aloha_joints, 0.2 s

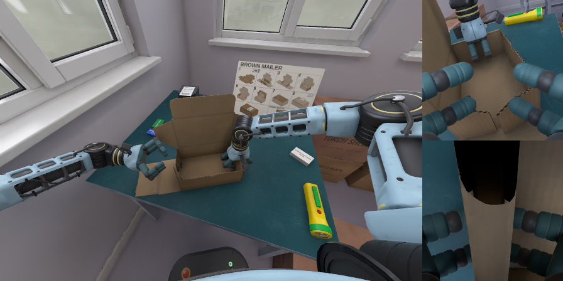R joints 102 41 -122 105 -88 64 150, 449 -170 3, 1 0 -100, -2 100 0, 5, tips 19 -11 106, 19 10 105, -19 10 105, -19 -11 105. L joints 77 61 -101 97 -6 58 145, 429 90 133, -13 -98 -14, -95 16 -25, 32, tips 19 24 110, 19 -23 110, -19 -23 109, -19 23 109. Torso joints 573. Base. Head -9 47. Camera 127 -12 533, 67 -11 -73, -16 -99 0
[1.336, 1.059, -1.758, 1.698, -0.112, 1.008, 2.536, 0.28, 0.019, 0.024, 0.110, 0.019, -0.023, 0.110, -0.019, -0.023, 0.109, -0.019, 0.023, 0.109, 1.776, 0.719, -2.127, 1.841, -1.533, 1.118, 2.624, 0.04, 0.019, -0.011, 0.106, 0.019, 0.010, 0.105, -0.019, 0.010, 0.105, -0.019, -0.011, 0.105, 0.573, 0.000, 0.000, 0.000, -0.157, 0.825]

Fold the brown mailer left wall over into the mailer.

[1.464, 1.111, -1.757, 1.621, -0.423, 1.259, 2.342, 0.29, 0.019, 0.025, 0.110, 0.019, -0.024, 0.109, -0.019, -0.025, 0.110, -0.019, 0.025, 0.110, 1.752, 0.701, -2.136, 1.817, -1.539, 1.103, 2.619, 0.00, 0.019, -0.009, 0.106, 0.019, 0.006, 0.104, -0.019, 0.007, 0.105, -0.019, -0.006, 0.104, 0.572, 0.000, 0.000, 0.000, -0.158, 0.825]
